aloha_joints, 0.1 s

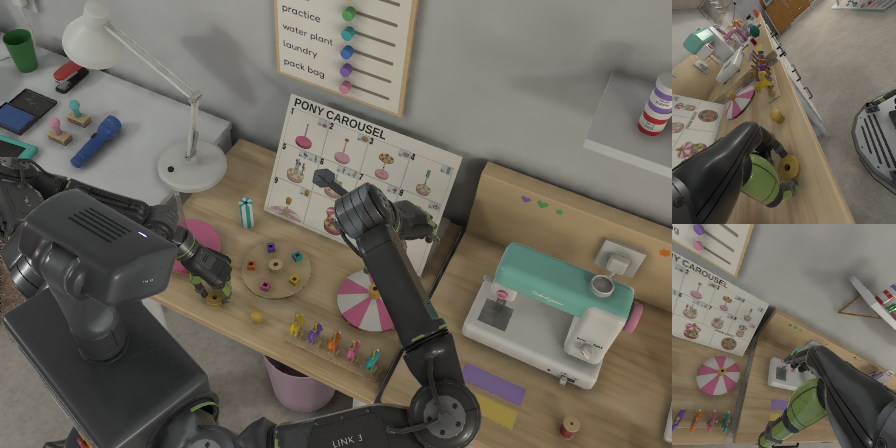R joints 109 38 -75 106 -103 98 -115, 484 -129 360, 0 0 -100, 100 0 0, 96, tips 15 -12 123, 21 106 124, 4 106 125, -13 107 122, -28 104 102. L joints 31 75 -64 123 73 -36 -20, 326 220 -25, 0 -1 -100, -47 88 -1, 19, tips 15 -22 124, 15 -70 126, 6 -43 69, -10 -40 61, -21 -39 55. Torso joints 356. Base. Camera -104 -564 1329, 45 43 -78, 72 -69 3
[0.533, 1.302, -1.118, 2.151, 1.267, -0.621, -0.351, 0.20, 0.015, -0.022, 0.124, 0.015, -0.070, 0.126, 0.006, -0.043, 0.069, -0.010, -0.040, 0.061, -0.021, -0.039, 0.055, 1.901, 0.664, -1.302, 1.842, -1.791, 1.703, -2.012, 1.00, 0.015, -0.012, 0.123, 0.021, 0.106, 0.124, 0.004, 0.106, 0.125, -0.013, 0.107, 0.122, -0.028, 0.104, 0.102, 0.356, 0.000, 0.000, 0.000]

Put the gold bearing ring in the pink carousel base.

[0.553, 1.322, -1.102, 2.174, 1.294, -0.651, -0.347, 0.05, 0.016, -0.030, 0.123, 0.016, -0.062, 0.124, 0.006, -0.043, 0.066, -0.010, -0.040, 0.059, -0.021, -0.039, 0.053, 1.901, 0.664, -1.302, 1.842, -1.791, 1.703, -2.012, 1.00, 0.015, -0.012, 0.123, 0.021, 0.106, 0.124, 0.004, 0.106, 0.125, -0.013, 0.107, 0.122, -0.028, 0.104, 0.102, 0.356, 0.000, 0.000, 0.000]
